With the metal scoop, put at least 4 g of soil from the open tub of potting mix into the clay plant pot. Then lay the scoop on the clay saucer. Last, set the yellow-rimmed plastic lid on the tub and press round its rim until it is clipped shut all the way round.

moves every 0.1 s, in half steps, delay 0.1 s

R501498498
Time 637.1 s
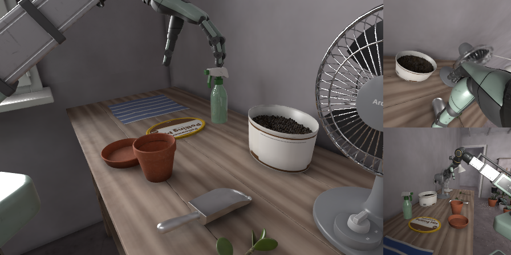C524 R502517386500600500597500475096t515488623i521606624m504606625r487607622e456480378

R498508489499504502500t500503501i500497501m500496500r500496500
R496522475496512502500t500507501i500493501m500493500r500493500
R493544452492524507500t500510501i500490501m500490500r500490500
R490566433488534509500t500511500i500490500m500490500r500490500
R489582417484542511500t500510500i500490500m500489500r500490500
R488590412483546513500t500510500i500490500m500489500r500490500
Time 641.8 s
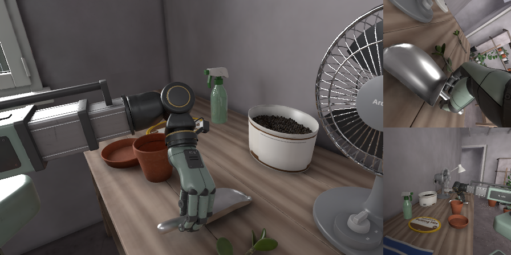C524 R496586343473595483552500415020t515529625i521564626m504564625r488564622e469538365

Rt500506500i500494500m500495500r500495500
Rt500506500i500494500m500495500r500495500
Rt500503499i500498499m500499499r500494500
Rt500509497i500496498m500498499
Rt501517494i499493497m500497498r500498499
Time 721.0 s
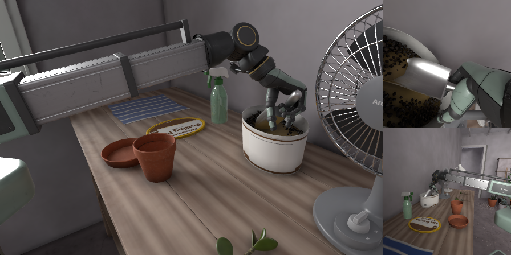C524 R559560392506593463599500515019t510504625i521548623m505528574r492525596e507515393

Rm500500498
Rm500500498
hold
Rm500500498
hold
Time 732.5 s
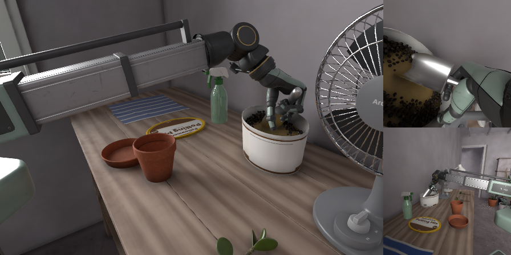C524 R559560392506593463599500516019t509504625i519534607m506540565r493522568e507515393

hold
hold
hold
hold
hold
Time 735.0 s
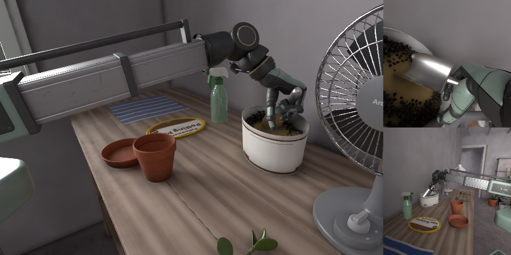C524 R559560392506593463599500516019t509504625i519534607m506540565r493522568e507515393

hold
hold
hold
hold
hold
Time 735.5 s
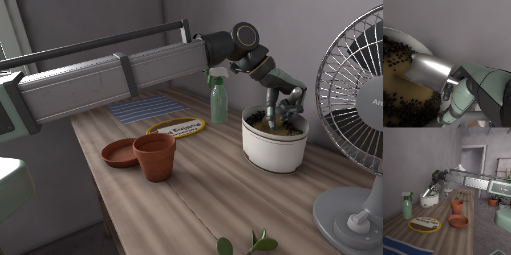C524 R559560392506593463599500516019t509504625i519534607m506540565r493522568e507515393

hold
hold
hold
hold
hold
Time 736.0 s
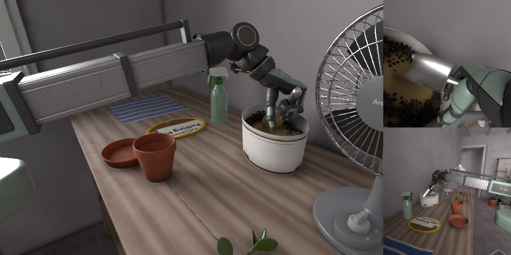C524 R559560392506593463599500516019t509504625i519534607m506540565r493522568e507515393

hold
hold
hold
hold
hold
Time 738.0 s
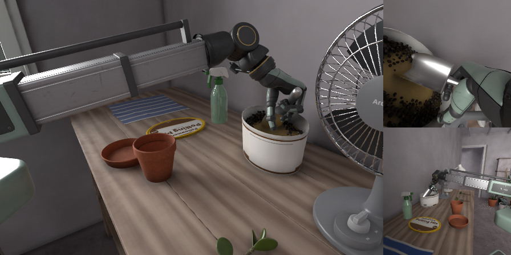C524 R559560392506593463599500516019t509504625i519534607m506540565r493522568e507515393

hold
hold
hold
hold
hold
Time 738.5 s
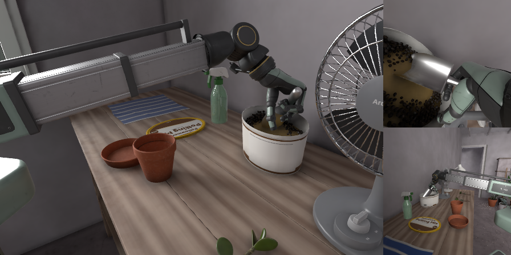C524 R559560392506593463599500516019t509504625i519534607m506540565r493522568e507515393

hold
hold
hold
hold
hold
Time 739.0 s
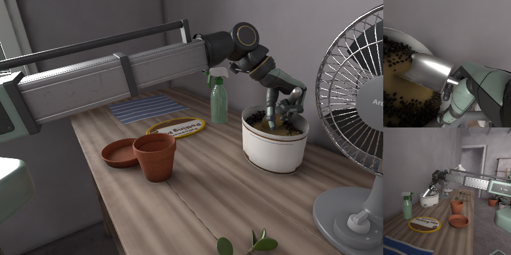C524 R559560392506593463599500516019t509504625i519534607m506540565r493522568e507515393

hold
hold
hold
hold
hold
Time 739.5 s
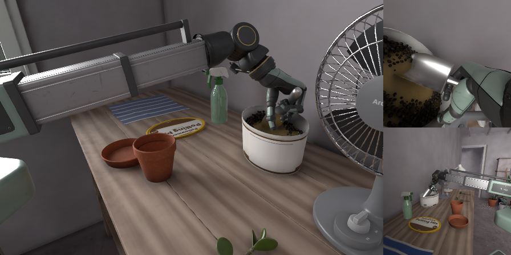C524 R559560392506593463599500516019t509504625i519534607m506540565r493522568e507515393

hold
hold
hold
hold
hold
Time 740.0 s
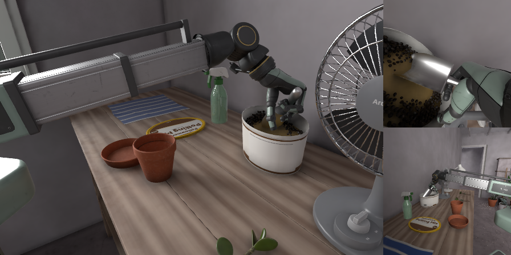C524 R559560392506593463599500516019t509504625i519534607m506540565r493522568e507515393

hold
hold
hold
hold
hold
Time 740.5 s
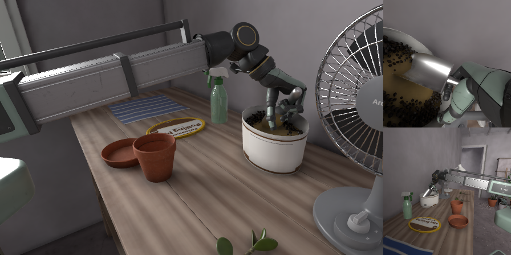C524 R559560392506593463599500516019t509504625i519534607m506540565r493522568e507515393

hold
hold
hold
hold
hold
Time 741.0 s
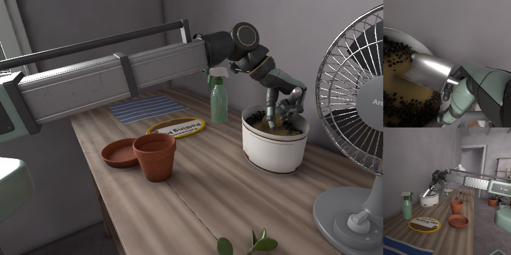C524 R559560392506593463599500516019t509504625i519534607m506540565r493522568e507515393

hold
hold
hold
hold
hold
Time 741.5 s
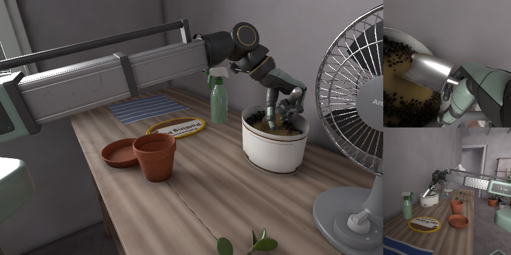C524 R559560392506593463599500516019t509504625i519534607m506540565r493522568e507515393

hold
hold
hold
hold
hold
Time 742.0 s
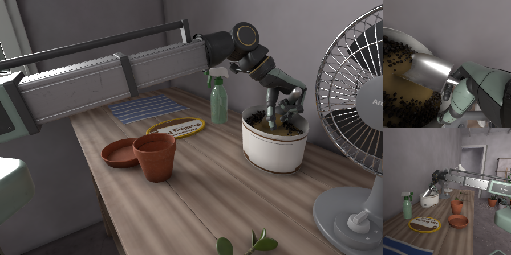C524 R559560392506593463599500516019t509504625i519534607m506540565r493522568e507515393

hold
hold
hold
hold
hold
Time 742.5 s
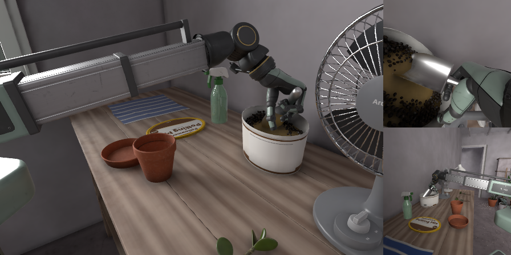C524 R559560392506593463599500516019t509504625i519534607m506540565r493522568e507515393

hold
R501498498502502501500
R502500501504502505500
R503502502506500509500
R502506504509500512500
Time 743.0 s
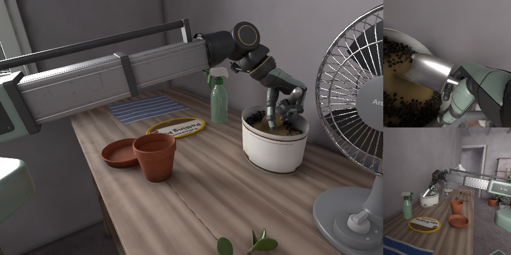C524 R559561393504593464599502515019t509504625i519534607m506540565r493522568e508514393

R504508505510498513500
R502508507512498514500
R502510507512498514500t498501500m498500497
R502510507512496514500m497500495r500499496
R502512507513496512500m497501494r501500495
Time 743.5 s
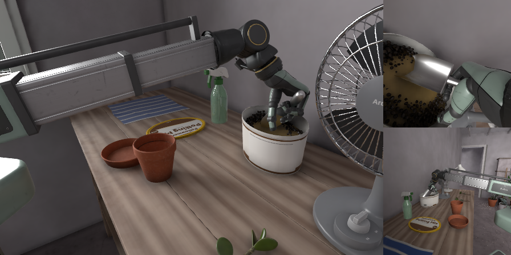C524 R560562394496596471598509517017t508504625i519534607m505539564r493521567e512513391

R502512507516496512500m498503496r501500495
R502510504517496510500m499505498
R503508500516498509500i500501501m501506502r500500497
R502506497516498509500
R502506494517500507500
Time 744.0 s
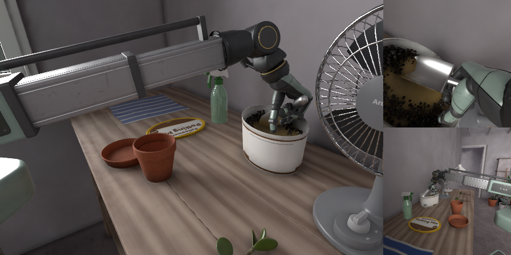C524 R560565395489598482597515521016t508505625i518533606m505539562r493522563e517514386

R502504494518500506500t496501499m501502502r500500497
R502502491518502506500m501502502r500500496
R502500491518502506500m501503502r501500495
R500498490518504506500m500505501r501501495
R498496489519504504500m499506501
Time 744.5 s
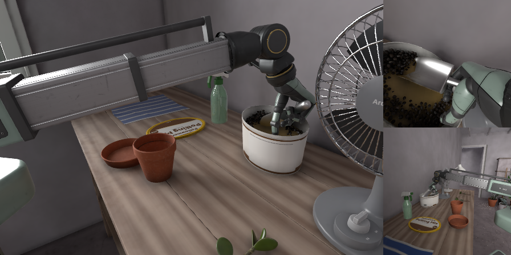C524 R560566394485599492596517522015t504506624i518533606m506539564r494523560e518514381

R496492489520506503500r500500496
R496488489522508504500
R494484488522512504500
R492478487522514504500
R490472487522514504500
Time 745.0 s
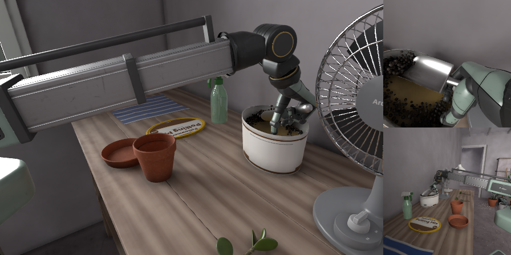C524 R559564393482598507597516519016t503506623i519534606m506539565r494524558e519513374

R487466488523516502500
R485464487525516503500
R481468486527518500500
R477474488530520500500
R473478490531520498500
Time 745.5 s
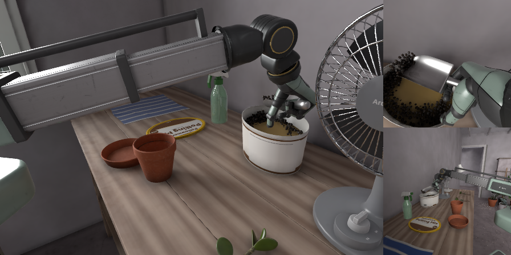C524 R556558392482595525598516511016t503506623i519534606m506539565r494524558e515510367

R470482490533520499500
R472486491534520498500
R472490494534518498500
R476494499534516495500
R477498501534514495500
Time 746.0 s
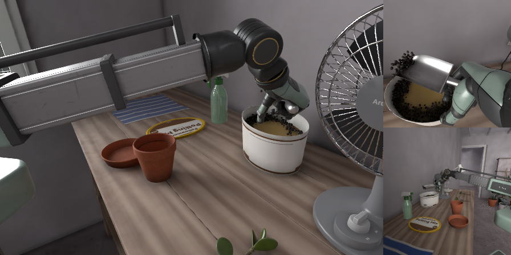C524 R550555392489586550599513500016t503506623i519534606m506539565r494524558e504513358

R482500501535512493500
R483502503534510495500
R486502505531508495500
R489502504524506495500
R493500502515504496500
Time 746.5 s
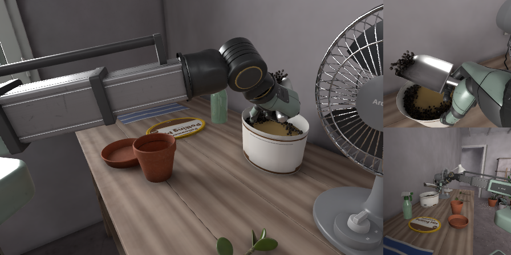C524 R548555393495574567599510496016t503506623i519534606m506539565r494524558e498519353

hold
hold
R501498498
hold
hold
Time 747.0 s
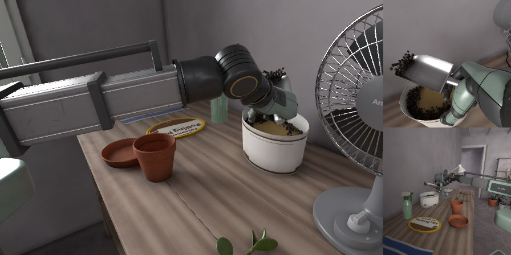C524 R547555394497571570599509495016t503506623i519534606m506539565r494524558e496521352

hold
hold
hold
hold
hold
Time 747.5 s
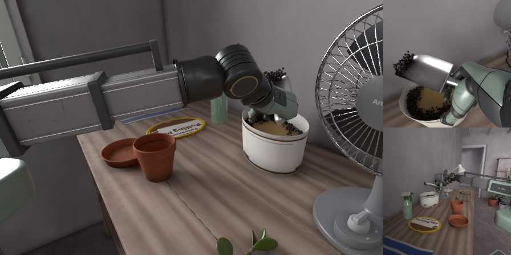C524 R547555394497571570599509495016t503506623i519534606m506539565r494524558e496521352

hold
hold
hold
hold
hold
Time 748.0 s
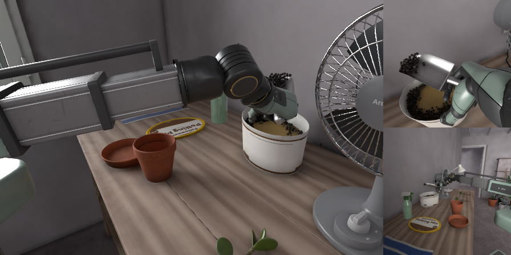C524 R547555394497571570599509495016t503506623i519534606m506540566r494524558e496521352

hold
hold
hold
hold
hold
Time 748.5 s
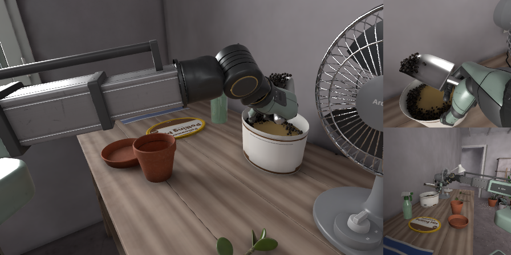C524 R547555394497571570599509495016t503506623i519534606m506540566r494524558e496521352

hold
hold
hold
hold
hold
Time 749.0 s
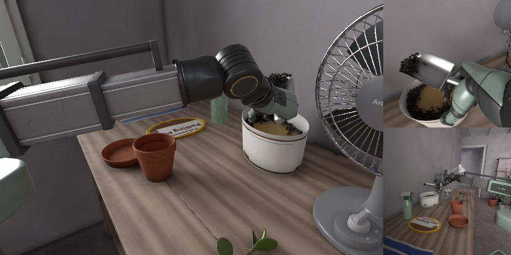C524 R547555394497571570599509495016t503506623i519534606m506540566r494524558e496521352

hold
hold
hold
hold
hold
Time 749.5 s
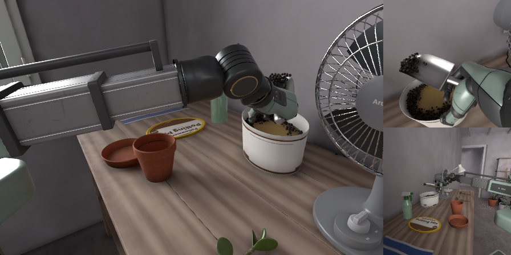C524 R547555394497571570599509495016t503506623i519534606m506540566r494524558e496521352

hold
hold
hold
hold
hold
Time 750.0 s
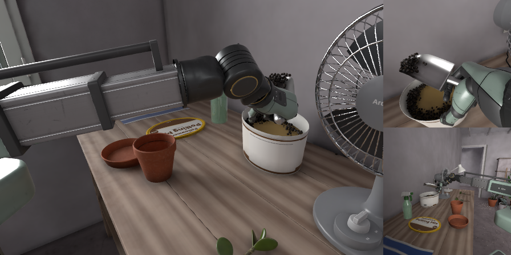C524 R547555394497571570599509495016t503506623i519534606m506540566r494524558e496521352

hold
hold
hold
hold
hold
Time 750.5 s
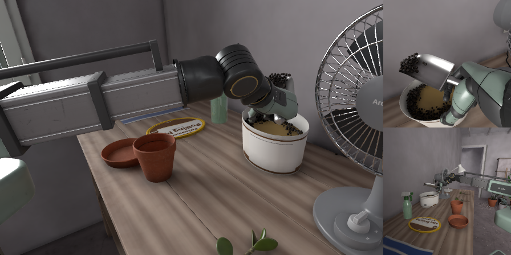C524 R547555394497571570599509495016t503506623i519534606m506540566r494524558e496521352

hold
hold
hold
hold
hold
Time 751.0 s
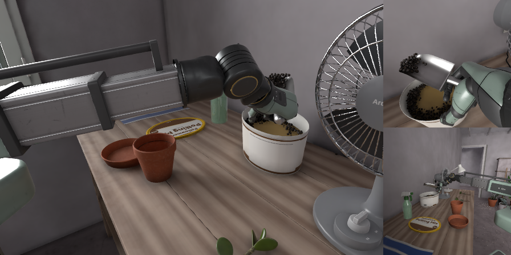C524 R547555394497571570599509495016t503506623i519534606m506540566r494524558e496521352

hold
hold
hold
hold
hold
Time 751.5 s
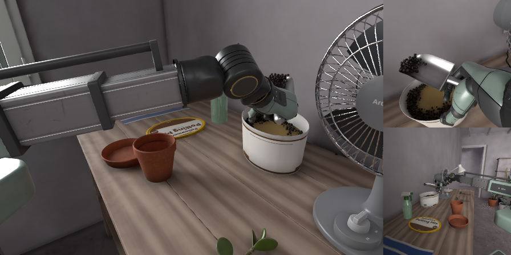C524 R547555394497571570599509495016t503506623i519534606m506540566r494524558e496521352

hold
hold
hold
hold
hold
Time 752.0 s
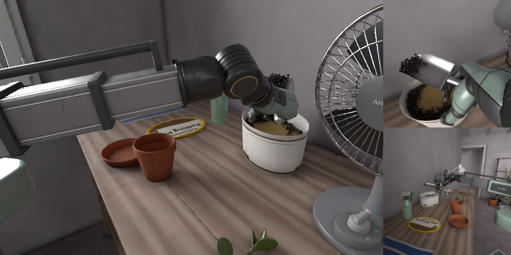C524 R547555394497571570599509495016t503506623i519534606m506540566r494524558e496521352

hold
hold
hold
hold
hold
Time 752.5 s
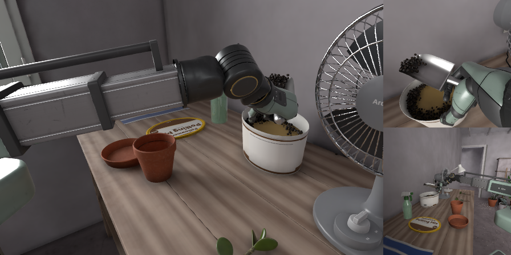C524 R547555394497571570599509495016t503506623i519534606m506540566r494524558e496521352

hold
hold
hold
hold
hold
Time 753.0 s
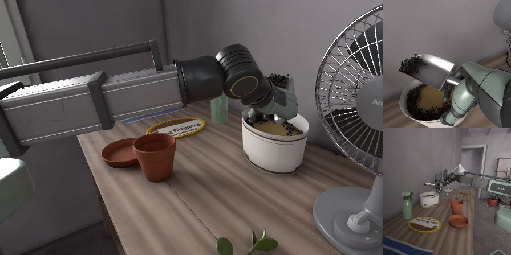C524 R547555394497571570599509495016t503506623i519534606m506540566r494524558e496521352

hold
hold
hold
hold
hold
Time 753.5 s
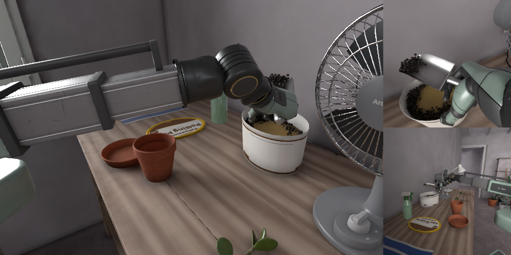C524 R547555394497571570599509495016t503506623i519534606m506540566r494524558e496521352

hold
hold
hold
hold
hold
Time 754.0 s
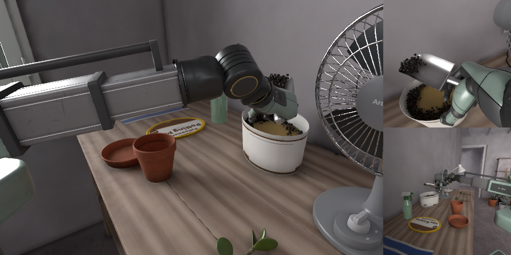C524 R547555394497571570599509495016t503506623i519534606m506540566r494524558e496521352

hold
hold
hold
hold
hold
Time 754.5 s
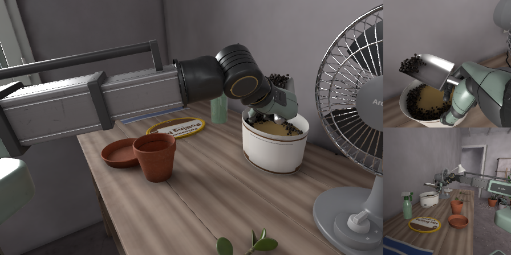C524 R547555394497571570599509495016t503506623i519534606m506540566r494524558e496521352

hold
hold
hold
hold
hold
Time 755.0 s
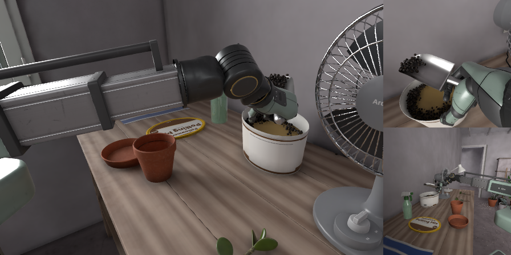C524 R547555394497571570599509495016t503506623i519534606m506540566r494524558e496521352

hold
hold
hold
hold
hold
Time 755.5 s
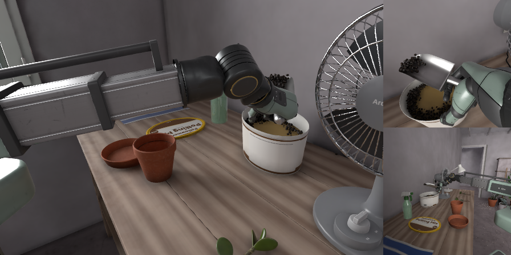C524 R547555394497571570599509495016t503506623i519534606m506540566r494524558e496521352

hold
hold
hold
hold
hold
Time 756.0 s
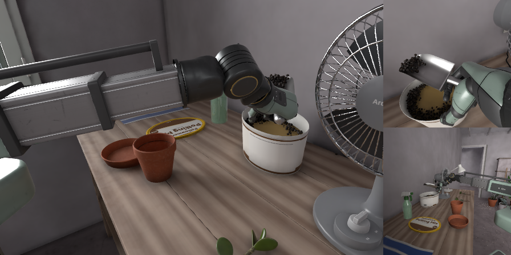C524 R547555394497571570599509495016t503506623i519534606m506540566r494524558e496521352

hold
hold
hold
hold
hold
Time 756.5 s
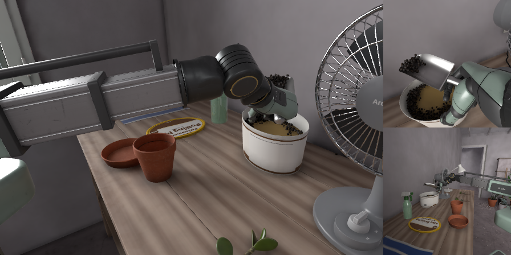C524 R547555394497571570599509495016t503506623i519534606m506540566r494524558e496521352

hold
hold
hold
hold
hold
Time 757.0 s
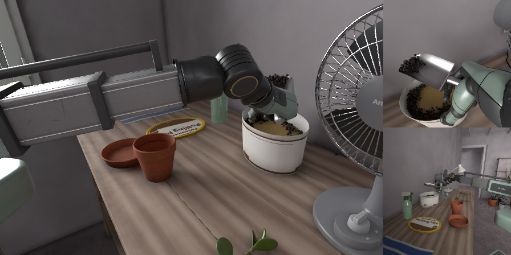C524 R547555394497571570599509495016t503506623i519534607m506540566r494524558e496521352

hold
hold
hold
Rt498500500m500500498r500500497
Rm499501496r500501496
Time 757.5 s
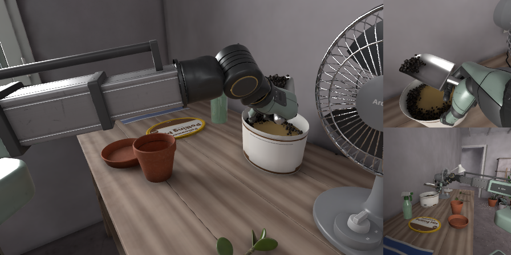C524 R547555394497571570599509495016t503506624i519534607m506540566r494524558e496521352

Rm499502494r500501496
hold
Rm499504497
Rm499505500
hold
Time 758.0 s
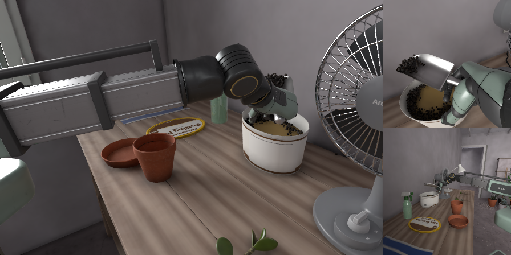C524 R547555394497571570599509495015t502506623i518533605m505538562r494525555e496521352

hold
hold
hold
hold
hold
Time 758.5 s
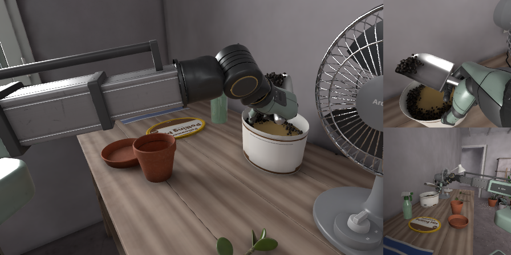C524 R547555394497571570599509495015t501506624i518533606m505538563r494525555e496521352

Rt498500499m501502500
Rm501504501
Rm501506501
Rm500506502
Rm499506501
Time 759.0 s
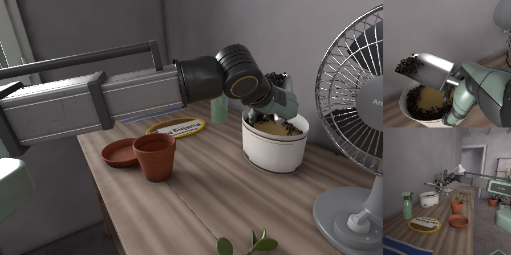C524 R547555394497571570599509495016t500506623i519534607m506539565r494525555e496521352

Ri499498499m499506501
hold
hold
hold
hold
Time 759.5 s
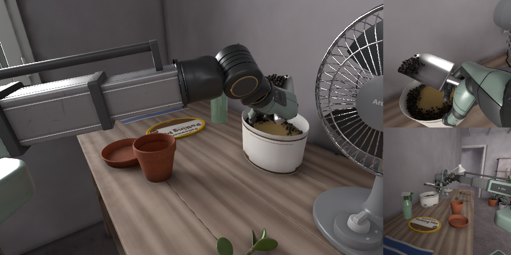C524 R547555394497571570599509495016t499506622i518534607m506540566r494526555e496521352

hold
Rt498501500m500501496
Rm499502494
Rm499502494
hold
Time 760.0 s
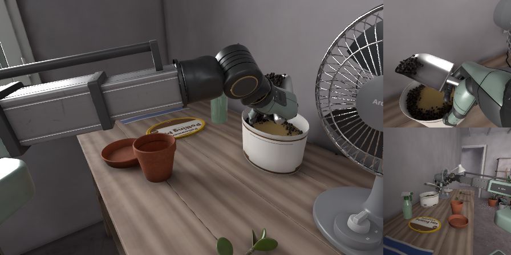C524 R547555394497571570599509495014t498506622i518532606m505538563r494525555e496521352

Ri500501501m499505499
Rm499506501
hold
hold
Rt498500499m501504500
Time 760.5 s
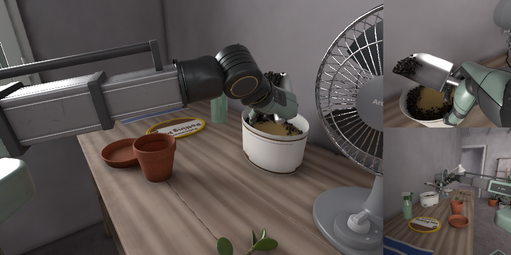C524 R547555394497571570599509495014t498507623i518533606m505538564r494525555e496521352

Rm501506500
Rm501506501
hold
Rm500506501
Ri499499499m499506501
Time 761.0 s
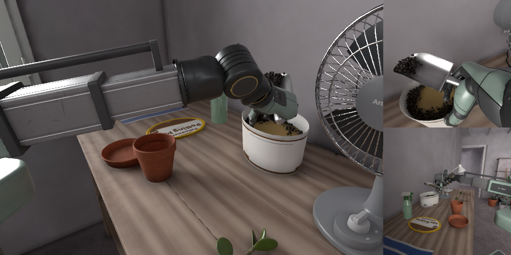C524 R547555394497571570599509495015t496507622i518534607m506539565r494525555e496521352

hold
hold
hold
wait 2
R498496499507500500500
R497496500514500498500
